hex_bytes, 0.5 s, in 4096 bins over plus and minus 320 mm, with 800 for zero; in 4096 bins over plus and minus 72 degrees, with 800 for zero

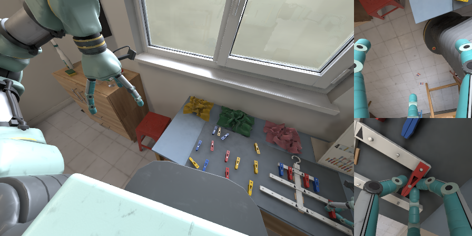R 683 653 20, -8 100 4, 87 9 -48, 14, tips 0 -19 147, 10 9 144, -9 8 145. L -199 260 309, 0 100 0, 96 0 -28, 142, tips 0 82 147, 71 -41 147, -71 -41 147. Base. Camera 679, 0 76 65, 100 0 0

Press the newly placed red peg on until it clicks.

8848667636A3801804BB48007C67FC84A81F8147B28248097FE8007FF800800800000800800800800800800800800800800800800
